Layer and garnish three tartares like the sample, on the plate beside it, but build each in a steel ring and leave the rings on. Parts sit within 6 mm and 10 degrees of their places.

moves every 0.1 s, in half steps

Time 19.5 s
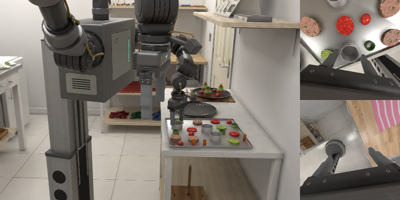C518 R505559412500600500475500403110e443481420 L539653626500600500436500423068e545562681

L500522502
L500510500500500500497
hold
L500500500
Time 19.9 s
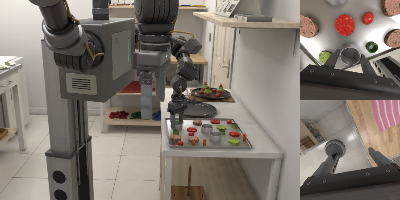C518 R505559412500600500475500403110e443481420 L539656626500600500436500423062e544564681

L500500500500500500497
hold
L500500500498500500497
hold
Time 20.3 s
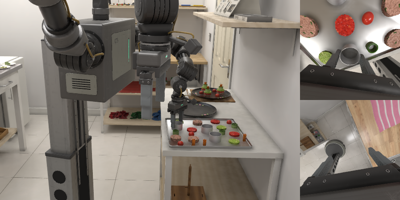C518 R505559412500600500475500403110e443481420 L539656626500600500436500423058e544564681

hold
hold
L500490500
L500470502
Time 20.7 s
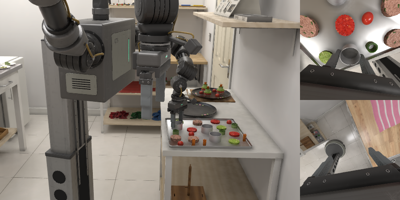C518 R505559412500600500475500403110e443481420 L539656626500600500436500423058e544564682

L505462521
L514468552500504500500
L522482583502506500500
L527492604500510500500
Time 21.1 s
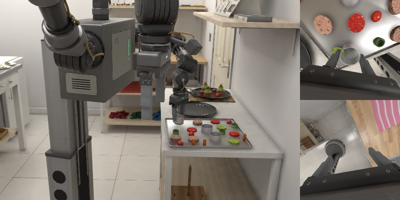C518 R505559412500600500475500403110e443481420 L542650637500600500434500425058e537558690

L530500613500512500500
L530502617500512500500
L532502615500512500500
L532502615500514500500
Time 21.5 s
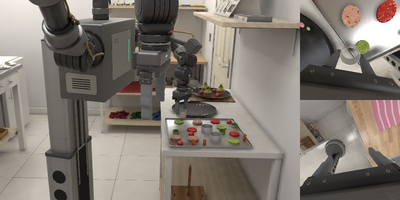C518 R505559412500600500475500403110e443481420 L547650657500600500429500430058e520551702

L530502615500514498500
L530502615500514498500
L530502615502512498500
L530502615502512500500
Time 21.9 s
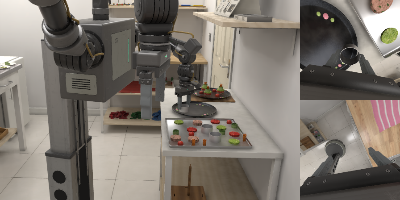C518 R504559412500600500474500403110e443481420 L554651682500600500422500437058e510548707

L532502615502514500500
L532502615500514500500
L529502606500514498500
L524502596500512498500
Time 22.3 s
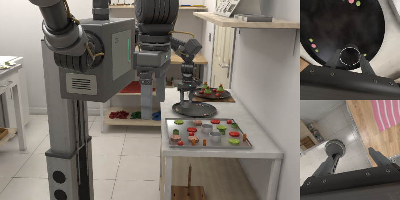C518 R505559412500600500475500403110e443481420 L559651701500600499418500443058e509547707

L521502575502512500500
L515500554502510500500
L510500530
hold
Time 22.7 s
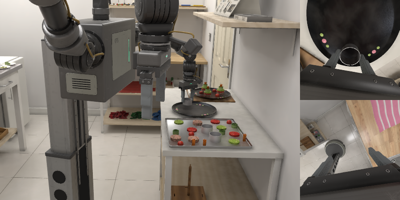C518 R505559412500600500475500403110e443481420 L562652713500600500414500449058e511548706

hold
hold
hold
L500508502
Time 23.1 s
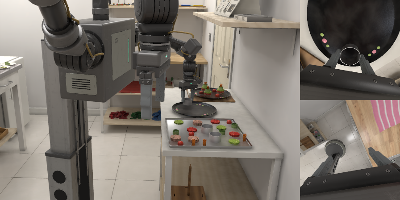C518 R505559412500600500475500403110e443481420 L562652713500600500414500449058e511548706

L500518504
L500522504
L498518502500500500508
L500510500
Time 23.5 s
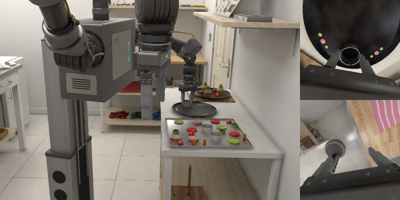C518 R505559412500600500475500403110e443481420 L562655714500600500414500449058e512550706

hold
hold
L500496500
L500478500
L501462494
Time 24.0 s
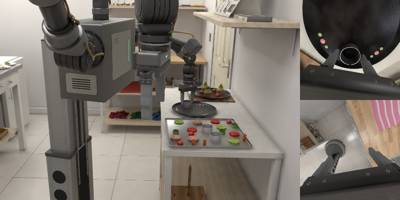C518 R505559412500600500475500403110e443481420 L562655714500600500414500449066e512549706

L504460470
L507470440500500500503
L511484413
L517494393
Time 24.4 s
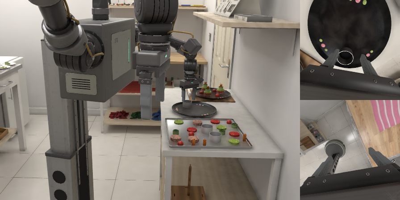C518 R504559412500600500475500403110e443481420 L563648706500600500414500449066e511548707

L518500383
L516502383
L516502385
L514504383
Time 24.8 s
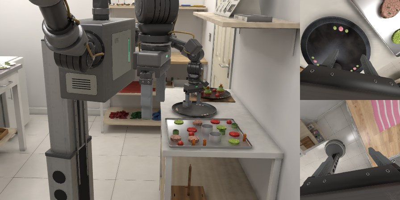C518 R505559412500600500475500403110e443481420 L566648684500600500414501449069e518550703

L516502385
L516504383e563516461
L518502383
L516502383
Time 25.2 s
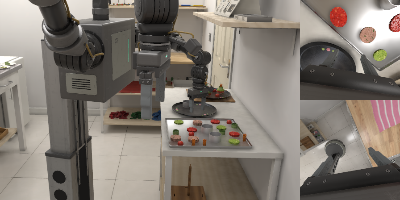C518 R505559412500600500475500403110e443481420 L569649662500600500414500449069e530554696

L514502383
L516504385
L516504385e573510428
L516502387e574498422
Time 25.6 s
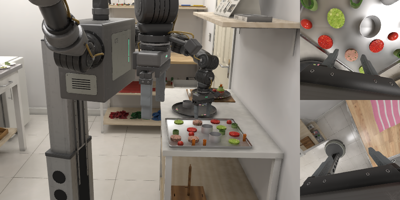C518 R505559412500600500475500403110e443481420 L573650636500600500414500449069e544559684

L514500399e568488424
L513502415e552494434
L508502436e536498450
L505500458e524496465
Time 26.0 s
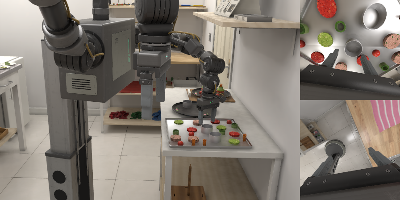C518 R505559412500600500474500403110e443481420 L576650620500600500414501449069e555557670

L501500478e512496483
Le505496493
hold
hold
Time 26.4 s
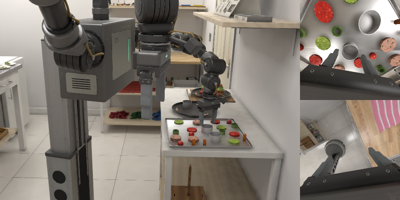C518 R505559412500600500475500403110e443481420 L576650616500600500414500449069e557557668

hold
L500516500
L500532502500500500497
L498538502
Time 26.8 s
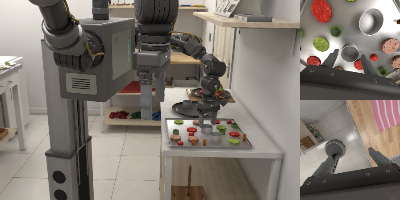C518 R505559412500600500475500403110e443481420 L576654616500600500414500449069e557558667

L500530502
L500516500
L500506500500500500497
L498500500
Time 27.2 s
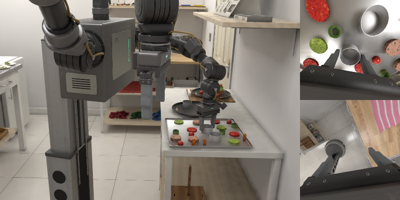C518 R505559412500600500475500403110e443481420 L576657616500600500414500449063e556561667

L500500500500500500497
hold
L500500502500500500497
hold
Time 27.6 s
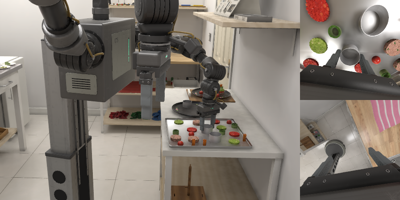C518 R505559412500600500475500403110e443481420 L576657616500600500414500449057e556561667

L500498500500500500497
hold
L500496500
L500478502
L501456510
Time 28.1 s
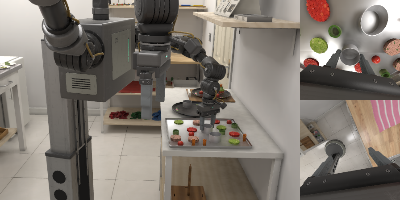C518 R505559412500600500475500403110e443481420 L576655616500600500414500449057e556560667

L505450539
L509460574
L513480604
L518494619e447478570
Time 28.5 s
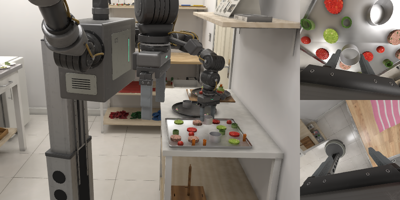C518 R505559412500600500475500403110e443481420 L577648625500600500414500449057e551555677

L517506625e446486564
L517508625e447486558
L517508623
L517506625
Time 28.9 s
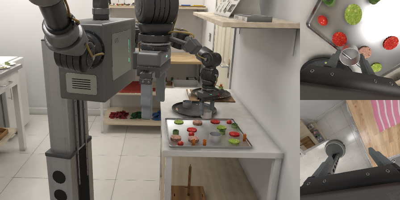C518 R505559412500600500475500403110e443482420 L581649652500600500414500449057e540552688

L517506625
L517506625
L517508625
L517506621
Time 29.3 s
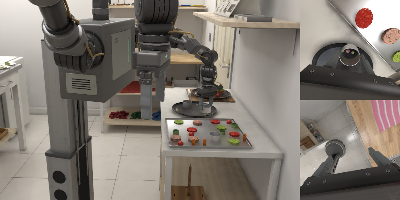C518 R504559412500600500474500403110e443481420 L584650674500600500414500449057e534552694

L515506609
L515504594
L510504570
L506502549
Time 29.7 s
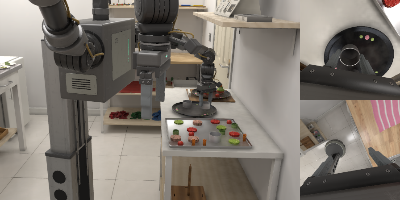C518 R505559412500600500475500403110e443481420 L587651696500600500414500449057e533553694

L503502525
hold
L500500500
L500498500
hold
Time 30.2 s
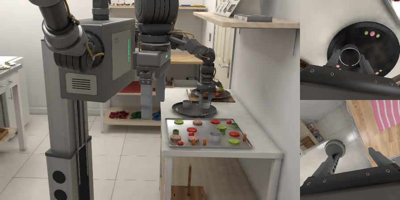C518 R505559412500600500475500403110e443481420 L587652699500600500414500449057e533553693

L500504500e502496498
L500514500e507500495
L500520500
L500520500
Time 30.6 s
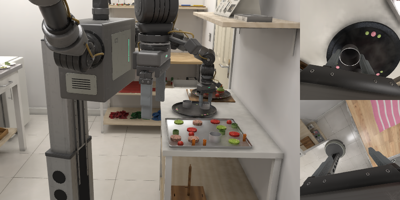C518 R505559412500600500474500403110e443481420 L587654699500600500414500449057e534553693

L500514500500500500509
hold
hold
hold
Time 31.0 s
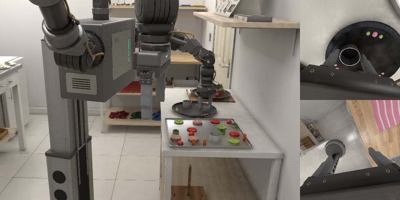C518 R505559412500600500475500403110e443481420 L587656699500600500414500449066e535554692

L500488500
L500466498
L498456480
L496462447500500500503
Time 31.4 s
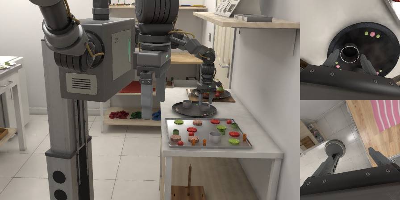C518 R505559412500600500475500403110e443481420 L587651698500600500414500449066e533552694

L495478413
L494492388
L495500376
L493502374e527504479
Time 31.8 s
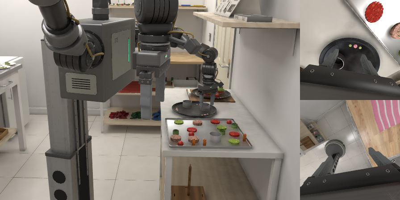C518 R504559412500600500474500403110e443481420 L586648682500600501414500449069e534551693

L494502372e534502472
L491502374e541504465
L493502374e546508457
L493504374e548508452
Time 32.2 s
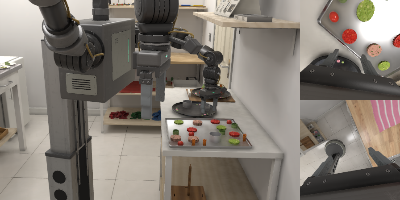C518 R505559412500600500475500403110e443481420 L585648654500600501414500449069e542552687

L493504374
L493502374
L491502374
L493502374
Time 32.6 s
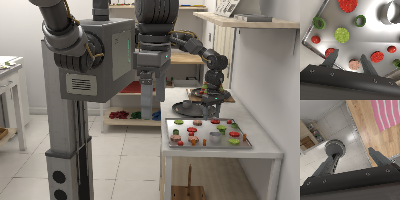C518 R505559412500600500475500403110e443482420 L584649630500600500414500449069e552555674

L493502374
L494502372e549510409
L492504382e548494405
L493502394e542488408
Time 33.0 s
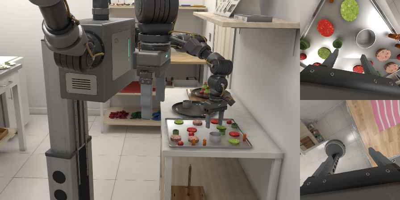C518 R505559412500600500475500403110e443481420 L583649608500600500414500449069e563556657

L494500417500498500500
L496500437
L498502464
hold
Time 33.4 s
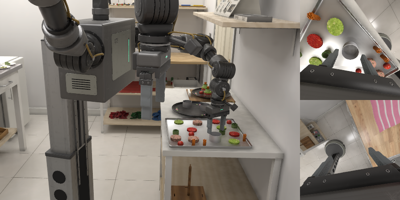C518 R505559412500600500475500403110e443481420 L582650592500600501414500448069e567556645

hold
hold
hold
L500514504
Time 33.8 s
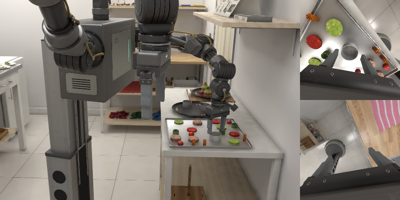C518 R505559412500600500475500403110e443481420 L582650591500600500414500448069e567556644

L499530506500500500497
L499538506
L502530502
L500516500498500500497
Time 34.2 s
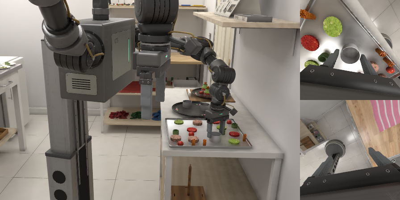C518 R505559412500600500475500403110e443481420 L582656592500600500414500448066e567560644

hold
hold
L500500500500500500497
hold
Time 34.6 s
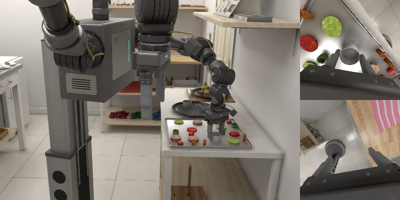C518 R504559412500600500475500403110e443481420 L582656592500600500414500448060e566561644

L500500500500500500497
hold
L500500502500500500497
hold
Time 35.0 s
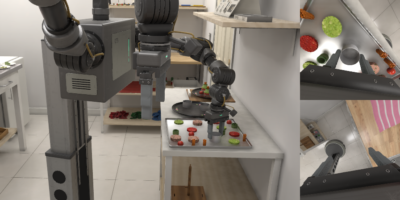C518 R505559412500600500475500403110e443481420 L582657592500600500414500448057e566561644

L500496502
L500480502
L499462510
L493462539
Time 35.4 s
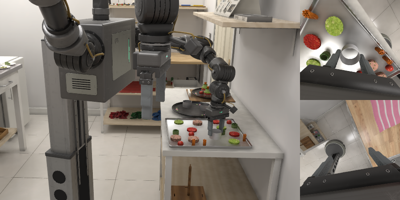C518 R505559412500600500475500403110e443481420 L582653593500600500414500448057e566559646

L483474572
L479488604e464480594
L478494616e456482599
L475500622e445486604
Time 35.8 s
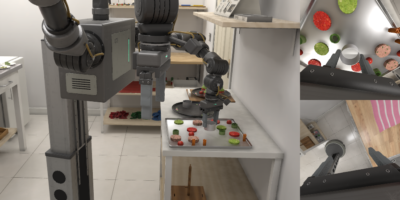C518 R505559412500600500475500403110e443481420 L577650613500600500414500448057e560555662

L475502620e439488599
L475502620
L475500620
L475500620
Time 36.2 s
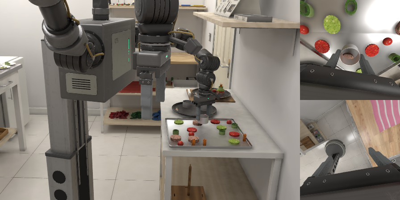C518 R505559412500600500474500403110e443481420 L573650637500600499414500448057e547553681

L475500622
L475502622502500500500
L475502622
L475502620
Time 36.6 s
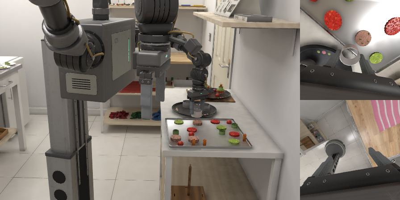C518 R505559412500600500475500403110e443481420 L568650660500600500414500448057e532551695

L475502618
L479504608
L483504593
L487504569
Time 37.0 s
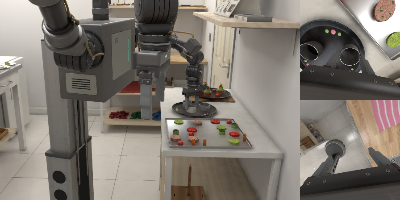C518 R504559412500600500475500403110e443481420 L564651679500600500414500448057e519549703

L490504545
L495502524
hold
hold
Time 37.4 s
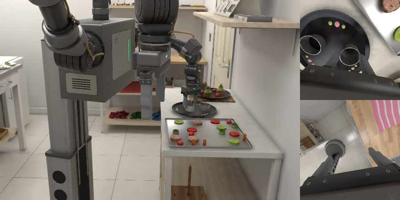C518 R505559412500600500475500403110e443481420 L563651685500600500414500448057e516548704

hold
L500510498
L500518500
L498522500
L500516500500500500509
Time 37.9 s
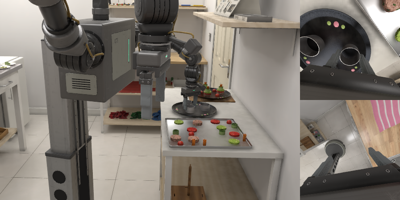C518 R505559412500600500475500403110e443481420 L563654685500600500414500448057e517549704

L500510500
hold
hold
L500496500
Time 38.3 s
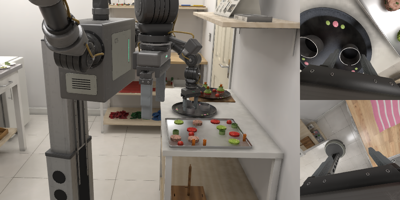C518 R505559412500600500475500403110e443481420 L563655685500600500414500448066e517550704

L500478498
L501460494
L504460468
L506474438500500500497
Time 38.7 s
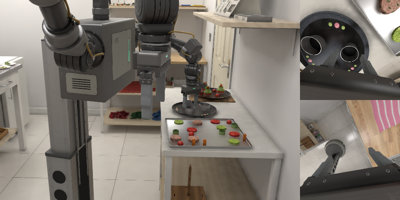C518 R505559412500600500475500403110e443481420 L563651684500600500414500448066e516548704

L511492407e545498479
L513504391
L519514381
L514520383
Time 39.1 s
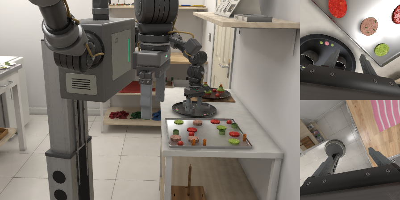C518 R505559412500600500474500403110e443481420 L566650663500600501414500448063e527549698

L513520395
L509518408
L507514430
L504510454
